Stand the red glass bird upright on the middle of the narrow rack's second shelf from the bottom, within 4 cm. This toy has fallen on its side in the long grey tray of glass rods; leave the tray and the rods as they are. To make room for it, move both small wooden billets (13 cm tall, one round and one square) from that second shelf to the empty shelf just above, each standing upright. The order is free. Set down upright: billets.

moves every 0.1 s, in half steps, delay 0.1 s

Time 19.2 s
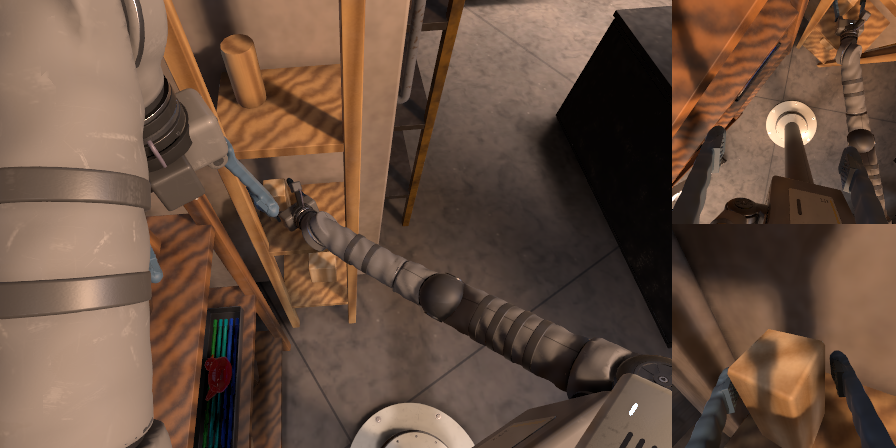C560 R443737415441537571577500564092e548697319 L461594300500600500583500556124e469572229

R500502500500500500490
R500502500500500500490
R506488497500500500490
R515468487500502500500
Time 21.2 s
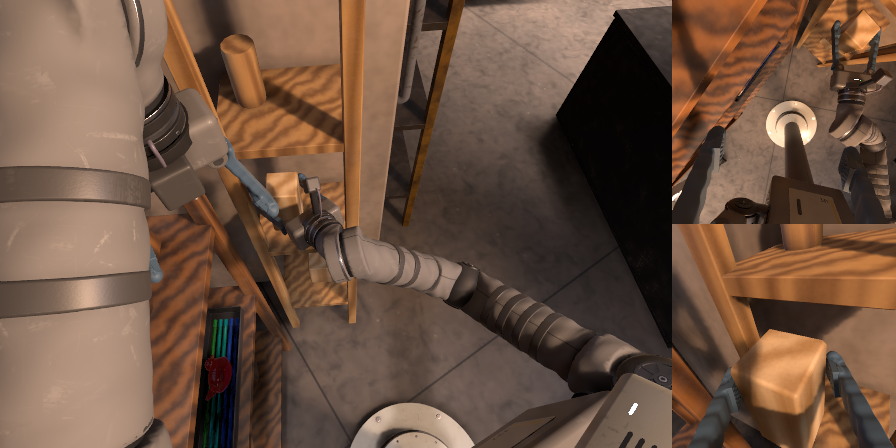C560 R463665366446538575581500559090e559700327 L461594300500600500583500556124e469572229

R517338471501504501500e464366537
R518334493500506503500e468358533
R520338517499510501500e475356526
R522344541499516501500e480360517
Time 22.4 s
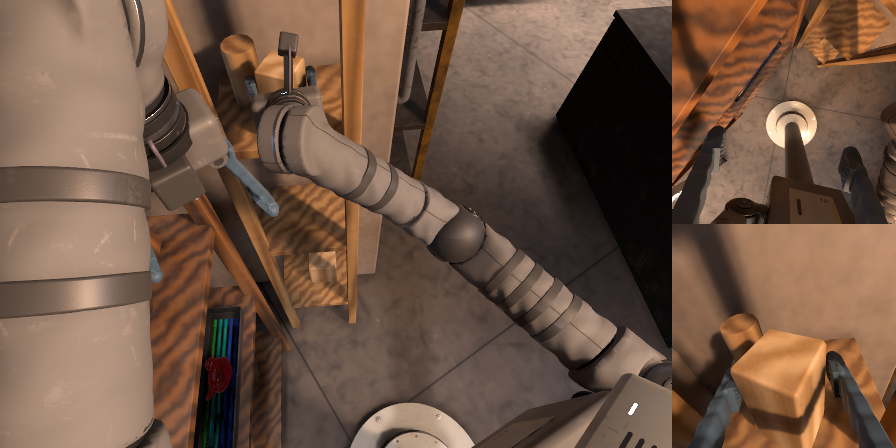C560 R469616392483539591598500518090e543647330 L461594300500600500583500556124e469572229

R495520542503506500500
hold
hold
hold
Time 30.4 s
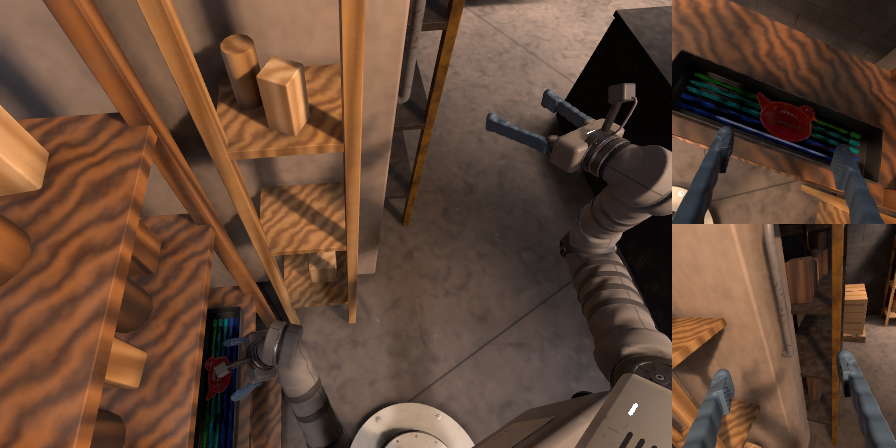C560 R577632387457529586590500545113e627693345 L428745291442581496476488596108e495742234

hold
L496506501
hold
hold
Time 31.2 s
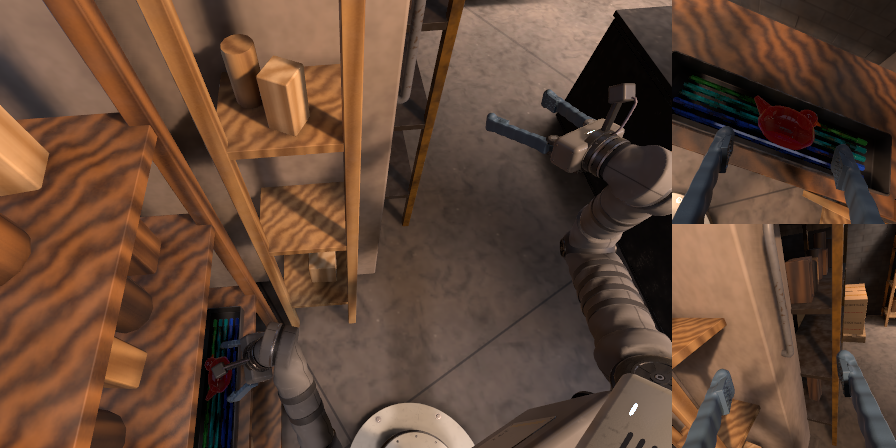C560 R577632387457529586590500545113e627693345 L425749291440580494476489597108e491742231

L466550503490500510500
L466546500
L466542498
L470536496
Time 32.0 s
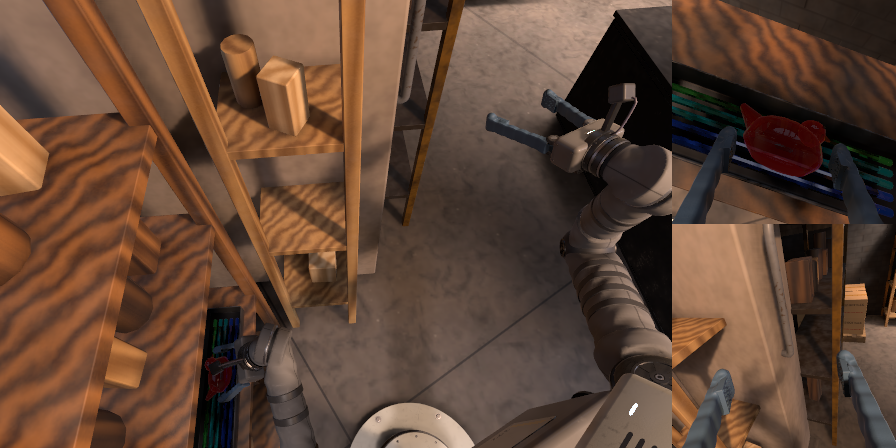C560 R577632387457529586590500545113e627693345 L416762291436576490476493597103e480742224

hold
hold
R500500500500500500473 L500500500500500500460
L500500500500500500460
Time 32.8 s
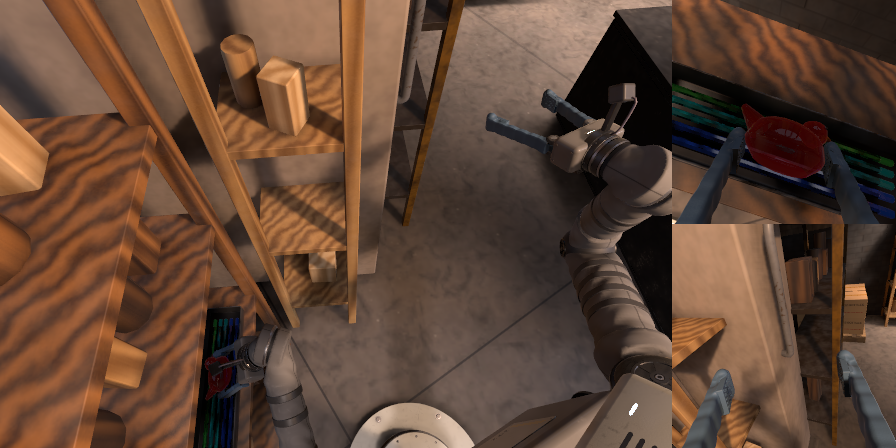C560 R577632387457529586590500545113e627693345 L415762291436576490477493597083e480742223

L500500500500500500490
hold
R494502500 L500496500
R472512498496500501500 L501478501
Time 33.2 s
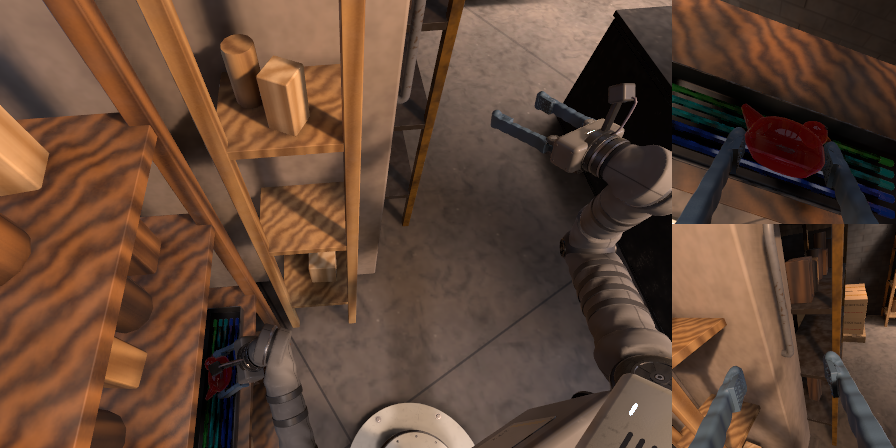C560 R577632387457529586590500545086e627693345 L415762291436576490477493597083e480742223

R440526492490498504500 L507456501e510498521
R406542487483498506500 L521430507499502504500e522498535
R381554482477498509500 L538414515494504511500e532496545
R363562478475498509500 L556404537485508527500e529492551
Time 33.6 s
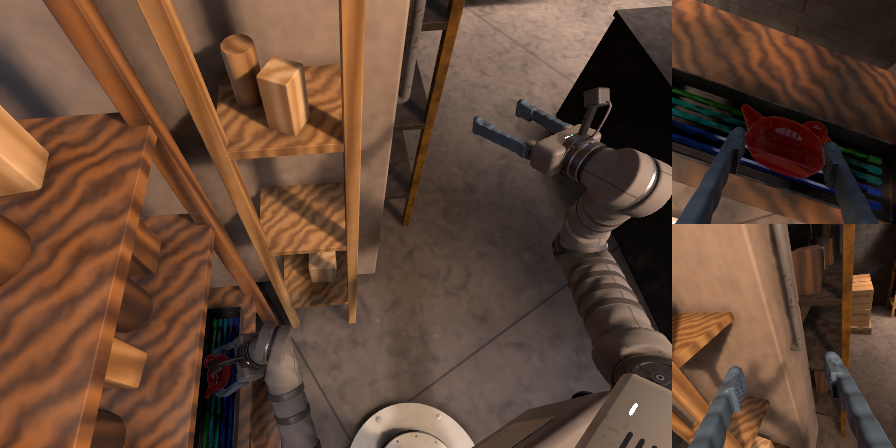C560 R567637386456533583589505545086e623693346 L417755292436576490477493597083e481742226

R354566472475496509500 L566402558475514546500e521490553
R350570465473496507500 L570410574468520558500e515488548
R350572460472496509500 L568418580466522564500e506488542
R352572454470496507500 L566426581466524567500e502488535
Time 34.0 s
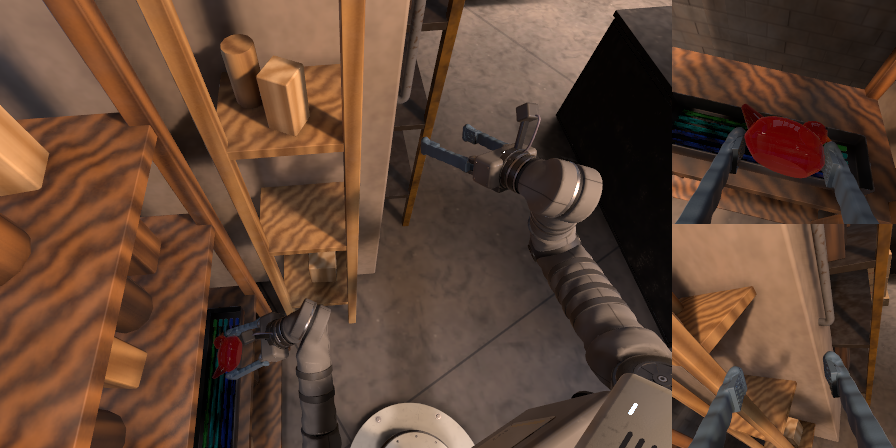C560 R543648382453543577588516544086e610694347 L428740301418556487486503599083e485740234

R354574450469496506500 L563432581467524568500
R356574441468494505500 L562438580468524570500
R359574435466494500500 L562442577468524570500
R362574430463494498500 L562446577470524571500
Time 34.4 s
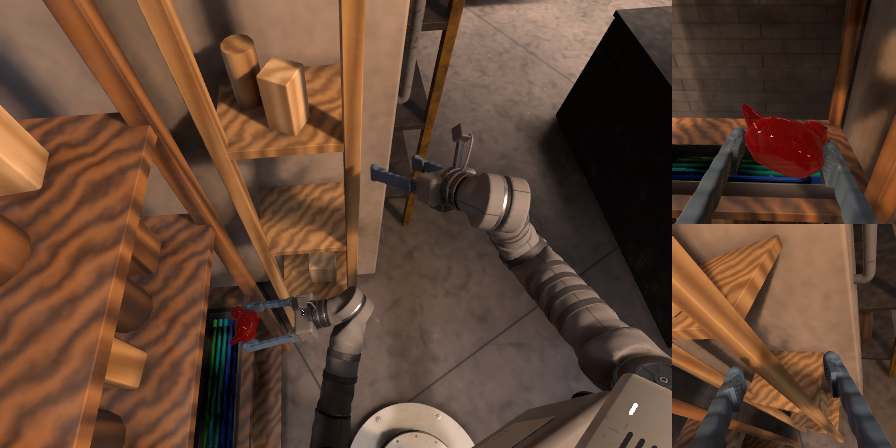C560 R519660374451555567587527542086e594696345 L438729314402519491495518598083e485738240

R365576424459494493500 L562446577470524571500
R369578417452494489500 L562450577470524571500e455468540
R376578413449492484500 L560452576470522571500e453464543
R387576412447492480500 L562454574471522573500
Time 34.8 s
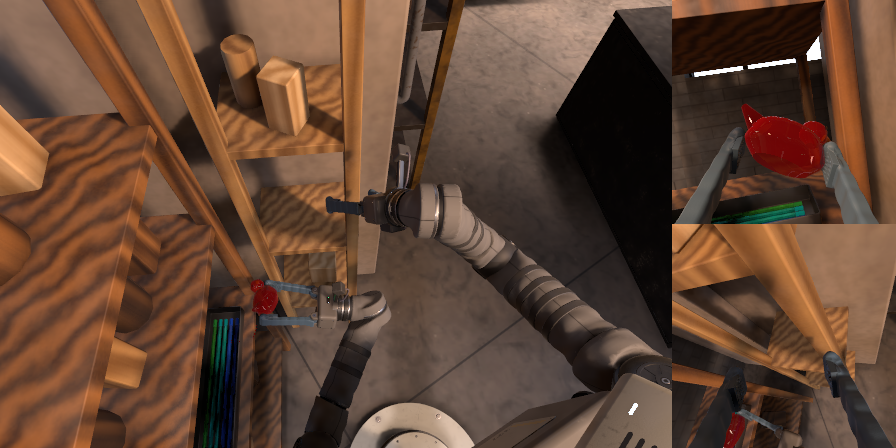C560 R497673361452571551587532537086e577695341 L449720327403478505497533594083e480734247

R400576417447492477500 L562454574473520574500
R417574430452492478500 L559458571474518570500
R436572449460494481500 L555462567478516565500
R456566474 L549468559480514558500
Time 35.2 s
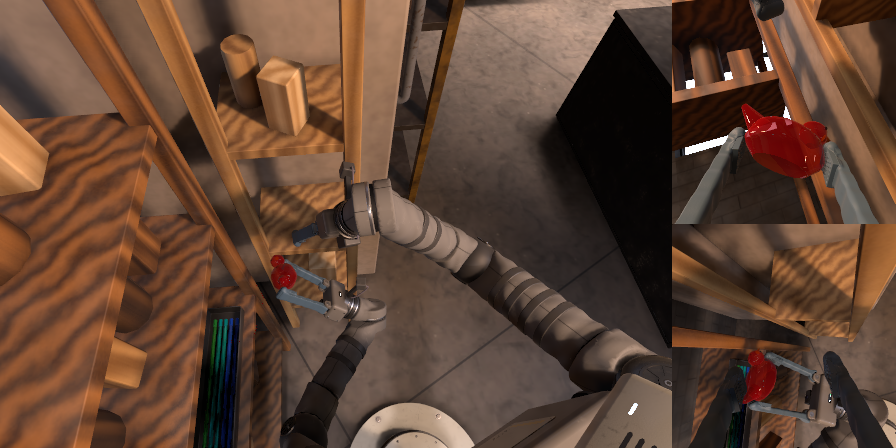C560 R481685349461588526590530532086e563690337 L459713339421443520491545589083e474728254

R473556493e480530469 L545472552482514553500
R486536503 L537478545485512544500
R493518504 L529482536489508534500
L516488524493504521500
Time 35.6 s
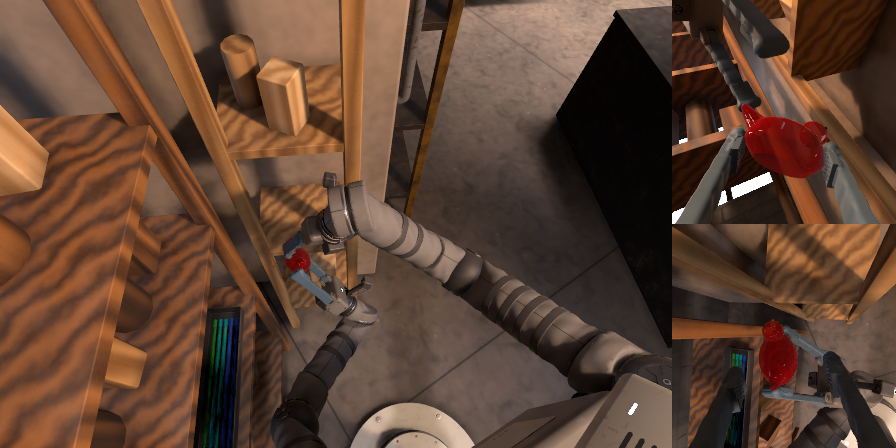C560 R476693347464591519591529530086e558693332 L467709348442425532483549586083e470722260

L507492513
hold
hold
L500498500
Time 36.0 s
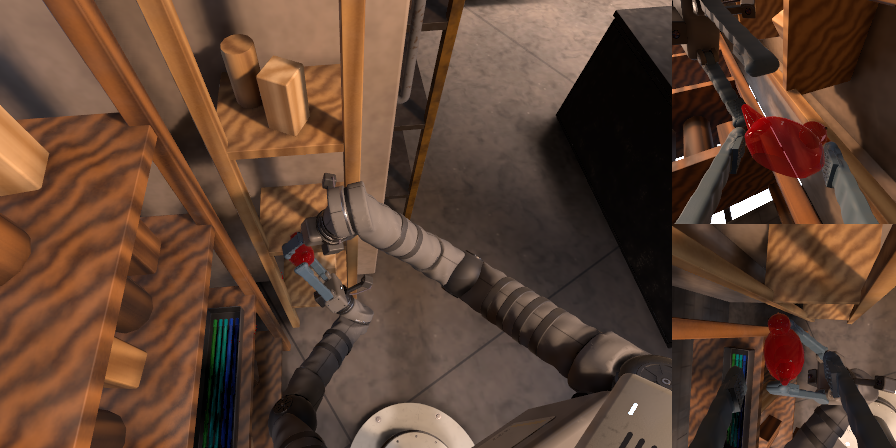C560 R476694347464591519590530531086e558694331 L468708350448422534481550585083e469720262

hold
R494510503
R486528509501500501500
R478548512
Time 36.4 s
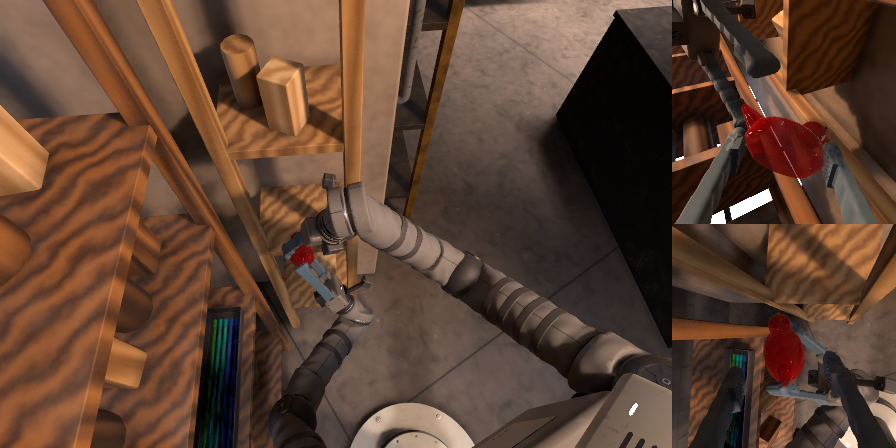C560 R475695347464591519590530531086e558694331 L468708350448422534481550585083e469720262

R472558515503502500500
R472560515
R475558514
R479552513501500501500
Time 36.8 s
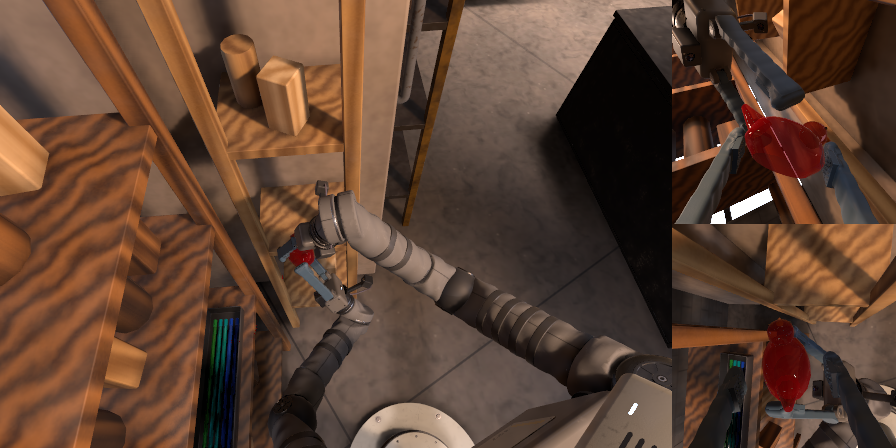C560 R471704349464591520591529530086e555700324 L468708350448422534481550585083e469720262

R482544510
R487532507
R492520503
hold
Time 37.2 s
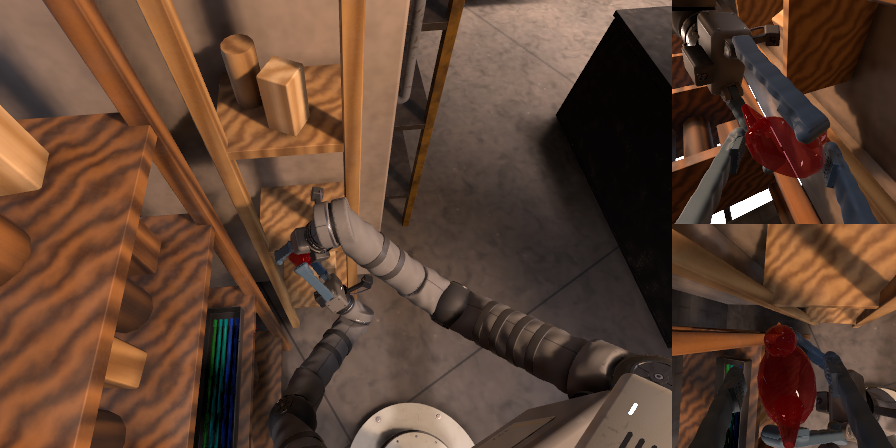C560 R468710351463591520590530531086e553705318 L468708350448422534481550585083e469720262

hold
hold
hold
R500500500500500500460
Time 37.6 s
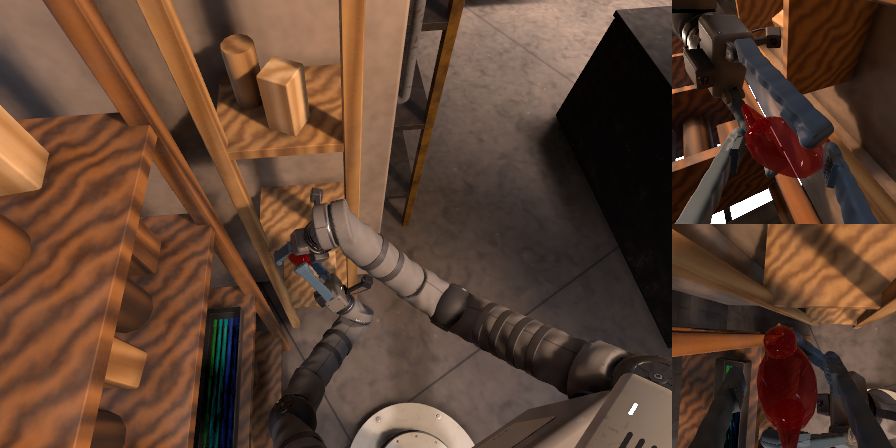C560 R468711351463591520590530531086e552706317 L468708350448422534481550585083e469720262

R500500500500500500460
R500500500500500500460
hold
R500500500500500500460
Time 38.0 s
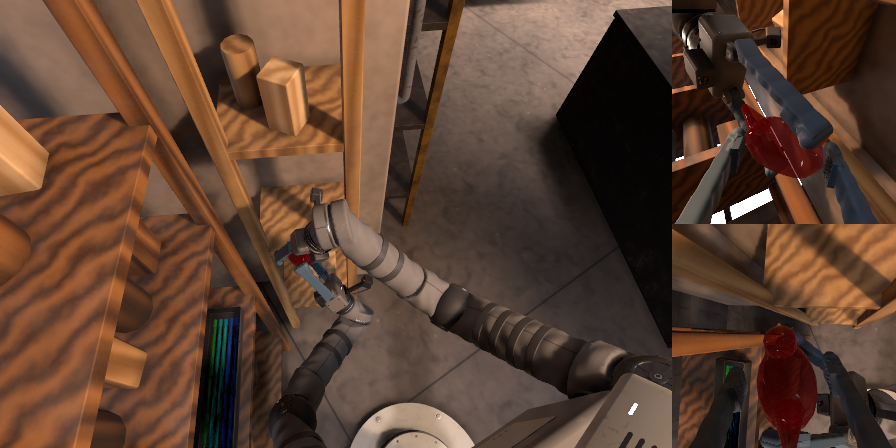C560 R468711351463591520590530531075e552706317 L468708350448422534481550585083e469720262

R500500500500500500460
R499498499500500500490
R499498499500500500490
R499498499500500500490
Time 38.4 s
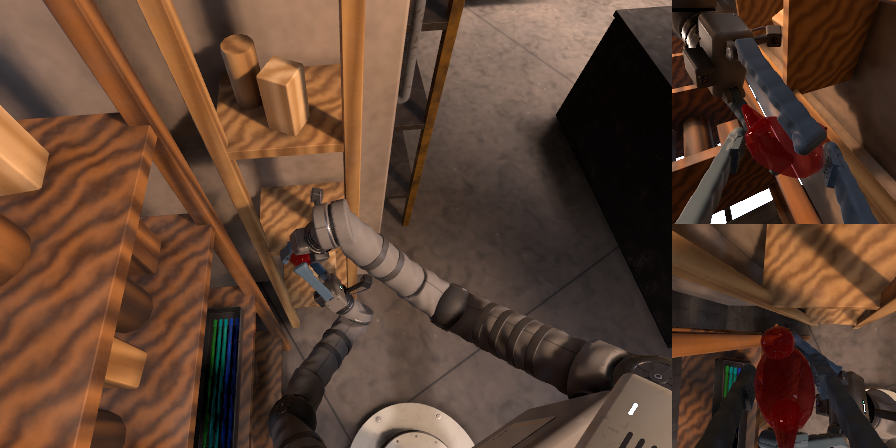C560 R468711351463591521591530530057e552706317 L468708350448422534481550585083e469720262

hold
hold
hold
hold
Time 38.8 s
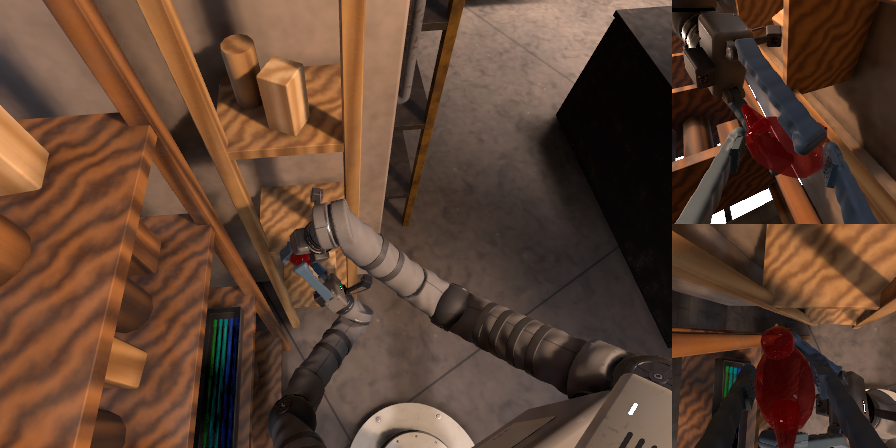C560 R468711351463591521591530530057e552706317 L468708350448422534481550585083e469720262

hold
L503500500500502500529
hold
hold
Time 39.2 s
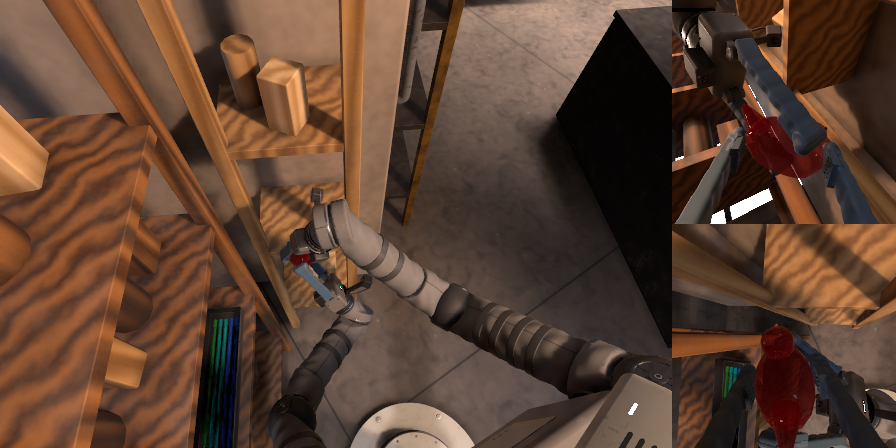C560 R468711351463591521591530530057e552706317 L468708350448422534481550585083e469720262

hold
L500502500
hold
L508514494e509502503
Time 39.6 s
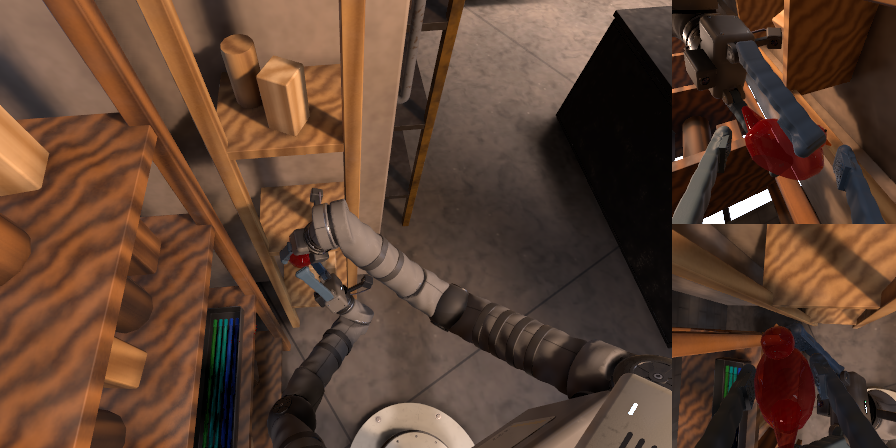C560 R468711351463591521591530530057e552706317 L468708350448422534482550585112e469720262

L522534486500498500500
R506506514508502497500 L538562470
R512518539520506491500e510504507 L545586454
R518536573537512485500e514512503 L525592432
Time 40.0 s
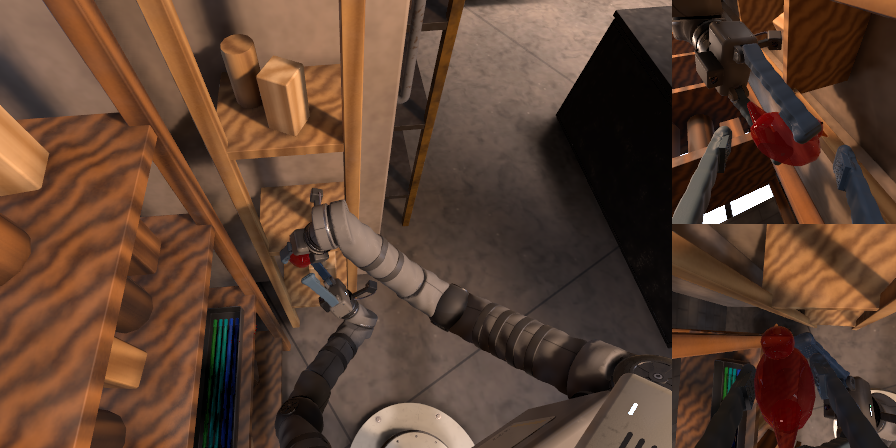C560 R468712352464591523591528531057e552706317 L472714347448422534481550585112e472722261

R521554604553516479500e514522491 L483582411501500501500
R517568626562518479500e512534476 L443562400
R509580637566518484500e511540466 L424542403504498501500e446532412
R501588640563516489500e509538465 L425526419
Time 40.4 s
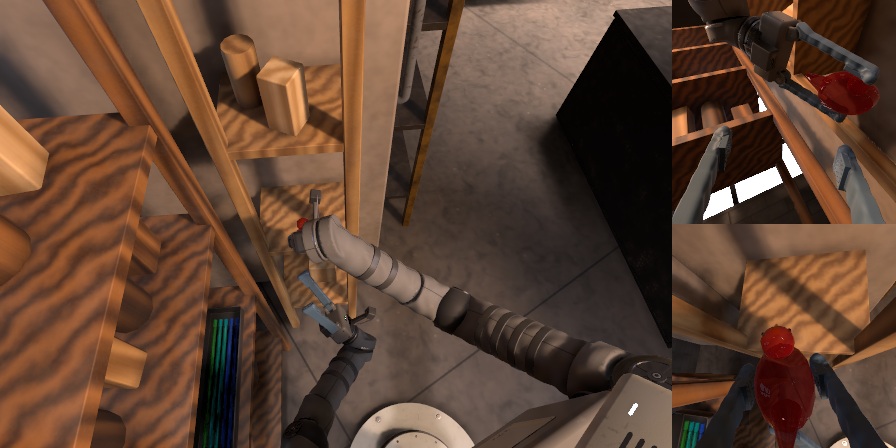C560 R471721369477584550596510527057e554709316 L469727333448422534481549585112e474730251

R489592640558510495500e507530473 L434516433
R481592635548504502500e504514487 L451510453
R476588628537498505500 L471504472
R476578616526496508500
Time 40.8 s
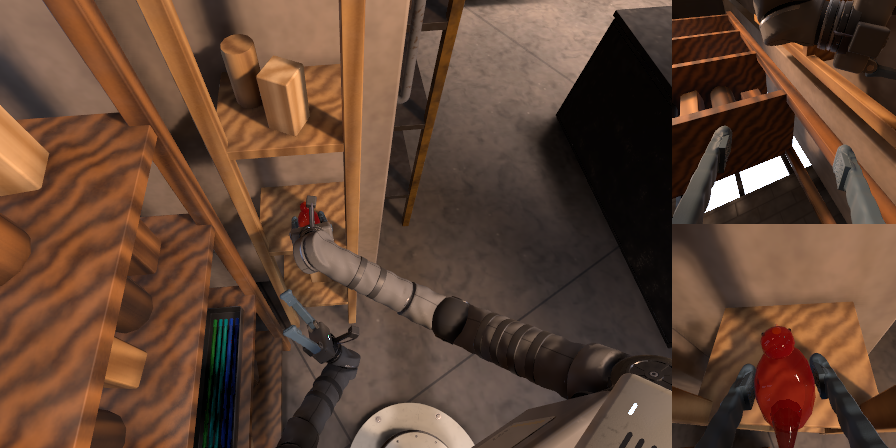C560 R469736393484565574598498522058e555713312 L459730323448421533480548585112e466732240

R476562605516494507500
R479546588
R481532568
R487520548
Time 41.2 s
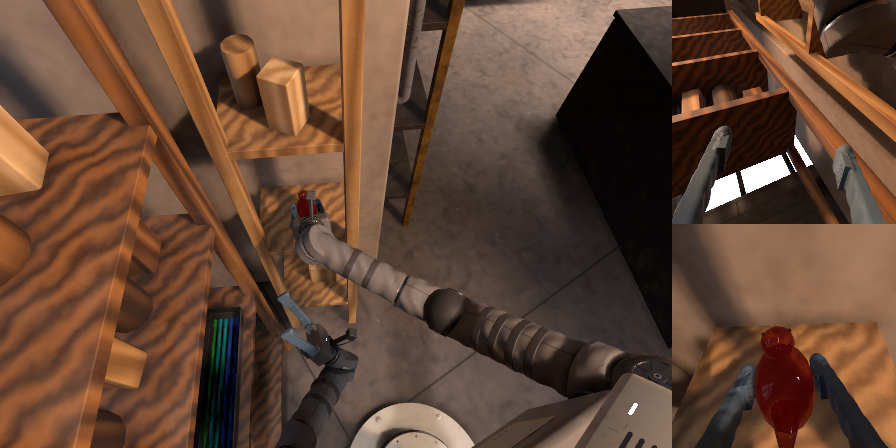C560 R466747410481558579597499524058e550706314 L458730322448421532480548585112e465732239

R492510526
hold
hold
hold
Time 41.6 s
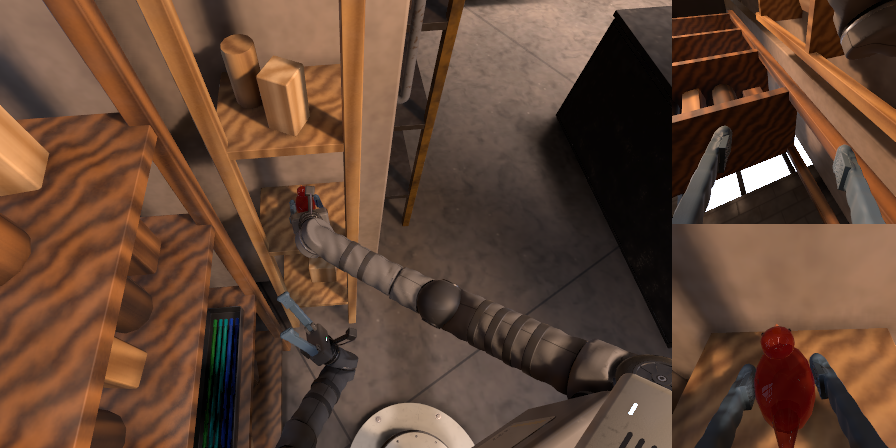C560 R465749414480558579597500525057e546699316 L458730322448421532480548585112e465732239

hold
hold
hold
hold
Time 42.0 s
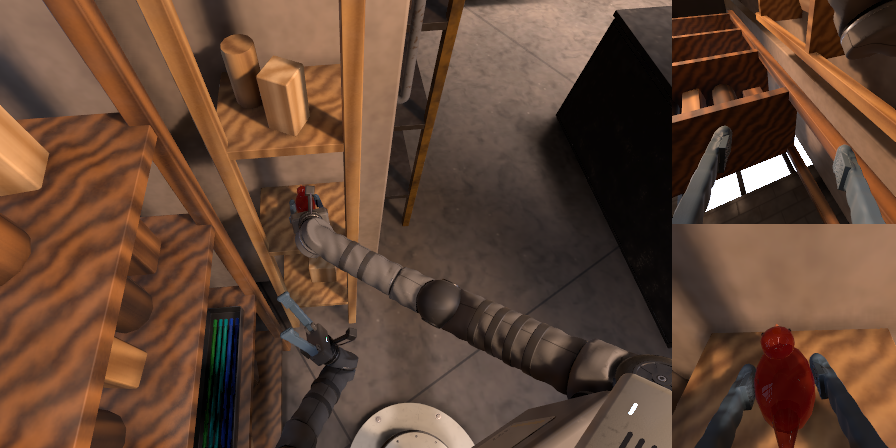C560 R465749414480558579597500525057e546699316 L458730322448421532480548585112e465732239

R500496500
hold
hold
hold
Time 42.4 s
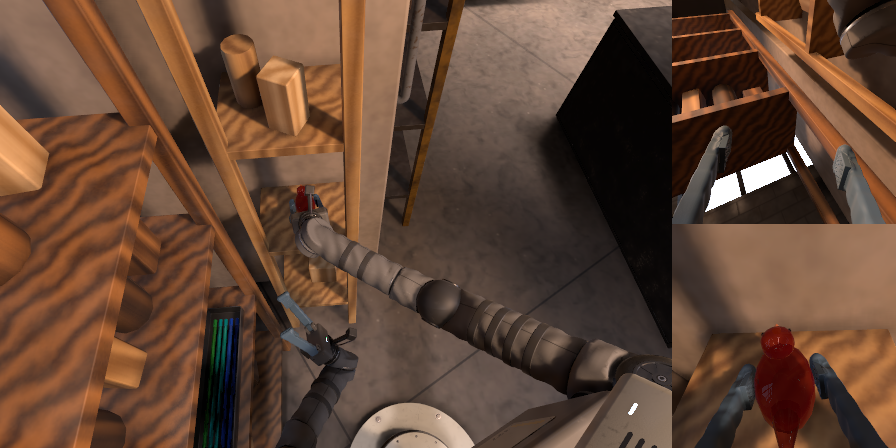C560 R465749414480558579597500525057e546699316 L458730322448421532480548585112e465732239

R497508506
R496518510499498501500
R496524510
R499524507
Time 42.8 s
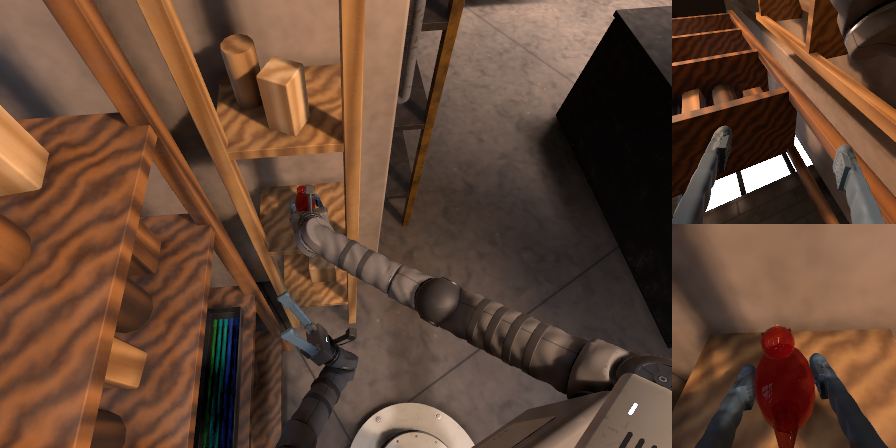C560 R464750415480558579597500525057e545697317 L458730322448421532480548585112e465732239

R499520504
R499516501
hold
hold
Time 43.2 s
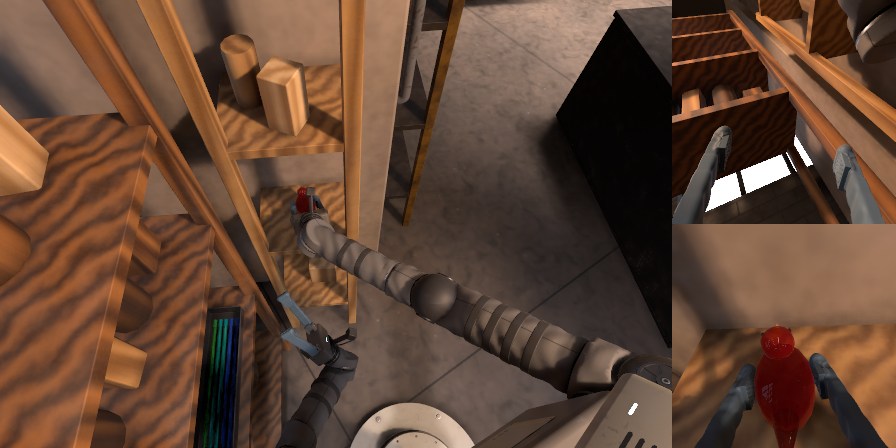C560 R464754416479558579597500526057e542692317 L458730322448421532480548585112e465732239

hold
hold
hold
R500500500500500500532
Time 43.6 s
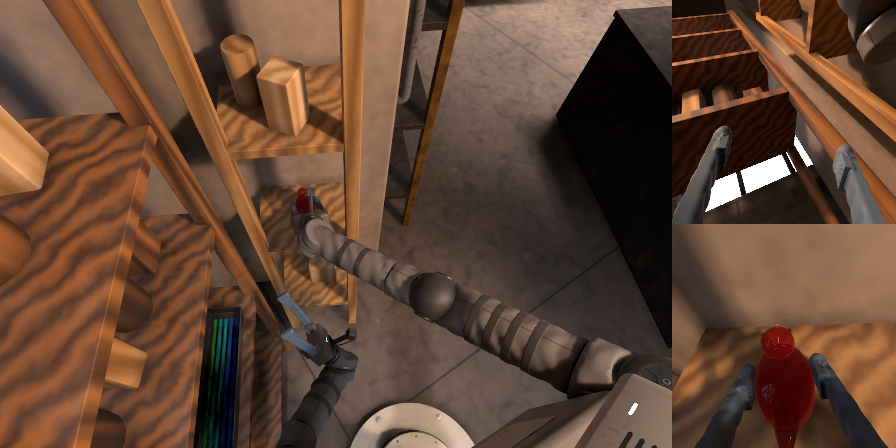C560 R464754416479558579597500526057e541690317 L458730322448421532480548585112e465732239

hold
hold
hold
hold
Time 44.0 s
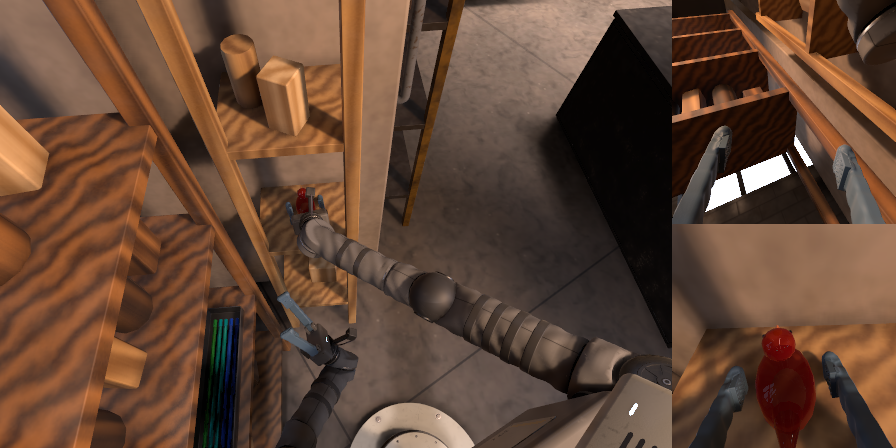C560 R464754416479558579597500526090e541690317 L458730322448421532480548585112e465732239

hold
R501496493
R503488483
R509474467
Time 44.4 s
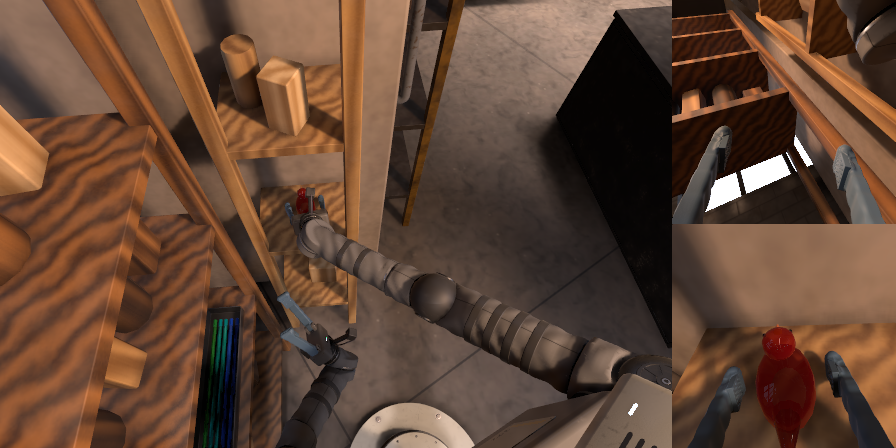C560 R464754416479558579597500526090e542691317 L458730322448421532480548585112e465732239

R518458447e565604482
R520448425e566600475
R520442402e559590468
R518444387501498499500e549578461
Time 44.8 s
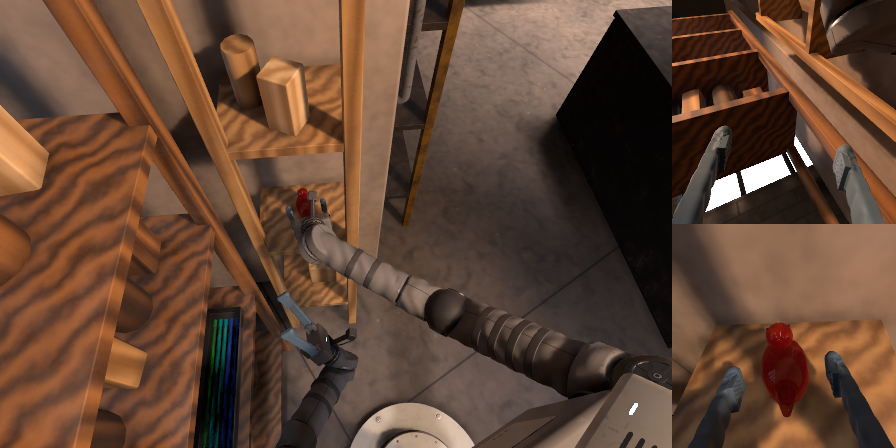C560 R466747407479558579597500526090e551707314 L458730322448421532480548585112e465732239

R521450378e543568458
R528458382
R530466392499500499500
R530474409
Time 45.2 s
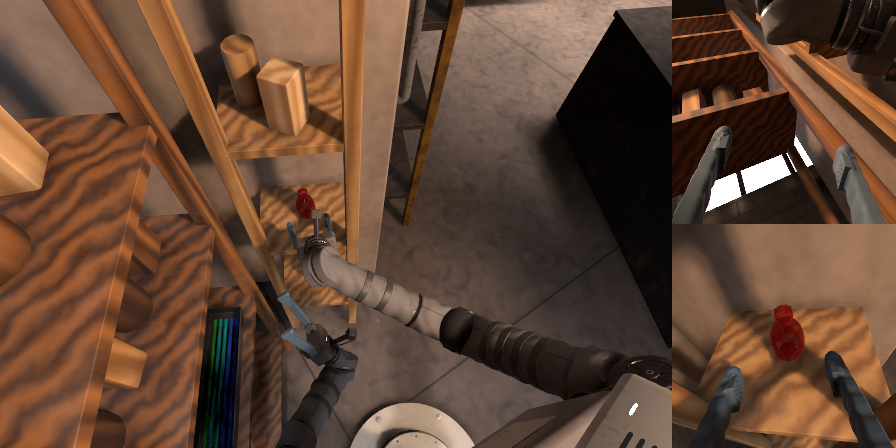C560 R470739388478558579596500527090e559720308 L458730322448421532480548585112e465732239

R527480426
R519488446500502500500
R511492469
hold
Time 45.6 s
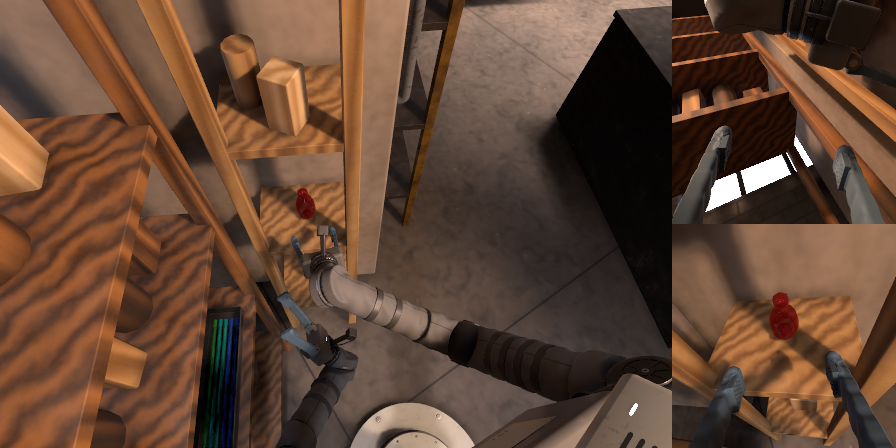C560 R474735376478558578596500527090e564726302 L458730322448421532480548585112e465732239

hold
hold
hold
hold
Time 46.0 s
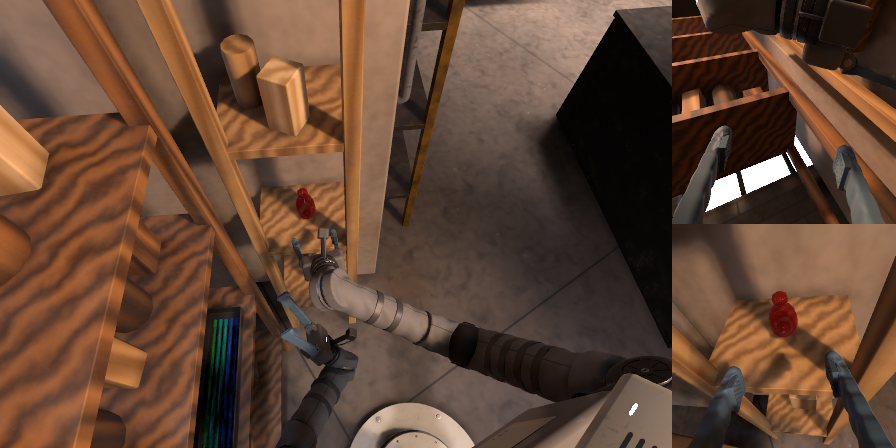C560 R475735375478558578596500526090e564726301 L458730322448421532480548585112e465732239

hold
hold
R500502503
hold
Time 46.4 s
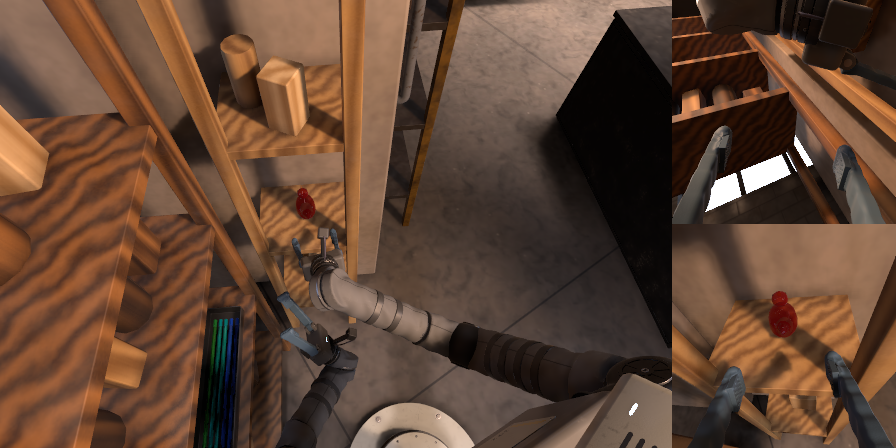C560 R475735375478558578596500526090e564726301 L458730322448421532480548585112e465732239

hold
R500500500
hold
hold
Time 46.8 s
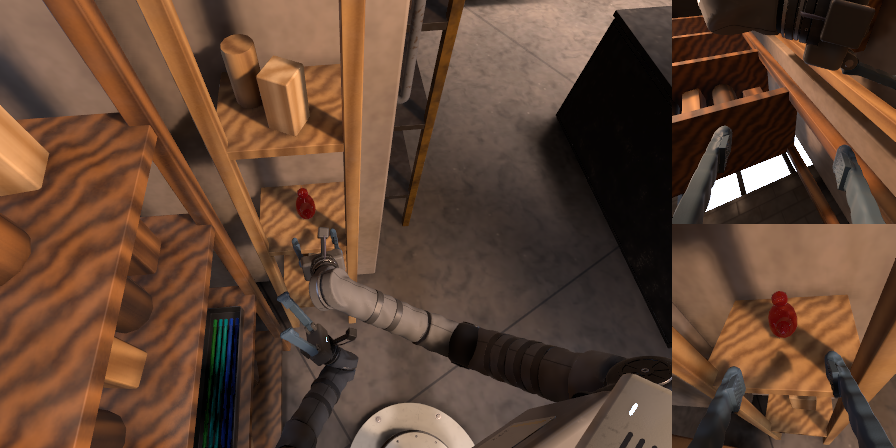C560 R475735375478558578596500526090e564726301 L458730322448421532480548585112e465732239

hold
hold
hold
hold
